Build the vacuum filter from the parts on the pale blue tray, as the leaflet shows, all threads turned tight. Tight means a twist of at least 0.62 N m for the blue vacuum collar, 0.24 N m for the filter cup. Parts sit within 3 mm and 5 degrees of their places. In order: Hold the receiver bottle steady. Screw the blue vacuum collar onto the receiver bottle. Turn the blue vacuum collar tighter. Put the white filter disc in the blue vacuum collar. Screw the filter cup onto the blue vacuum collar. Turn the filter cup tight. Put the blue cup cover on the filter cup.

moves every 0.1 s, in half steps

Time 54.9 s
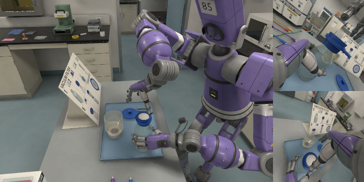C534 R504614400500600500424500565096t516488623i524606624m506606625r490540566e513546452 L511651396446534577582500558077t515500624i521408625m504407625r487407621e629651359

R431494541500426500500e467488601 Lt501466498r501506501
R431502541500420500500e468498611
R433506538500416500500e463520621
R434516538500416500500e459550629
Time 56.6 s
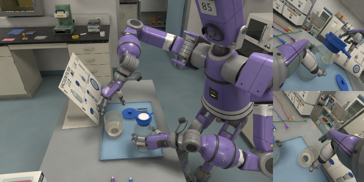C534 R476631416500600500417500444096t516488623i524606624m506606625r490540566e500567504 L511651396446534577582500558077t515500624i521408625m504407625r487407621e629651359

R500534500e496508493
R499546498e493516492
R499548498e493516492
R502544499e494518494
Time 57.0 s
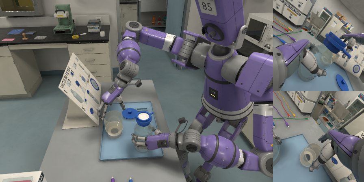C534 R476640416500600500417500444096t516488623i524606624m506606625r490540566e498569502 L511651396446534577582500558077t515500624i521408625m504407625r487406621e629651359

R500532500
R500524500
R500516500
R502510499
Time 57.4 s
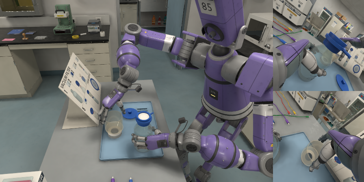C534 R476645416500600500417500444096t516488623i524606624m506606625r490540566e498572501 L511651396446534577582500558077t515500624i521408625m504407625r487407621e629651359

hold
R500500500
Rt499508502i500497501m500497500
Rt499510501i500492501m500492500
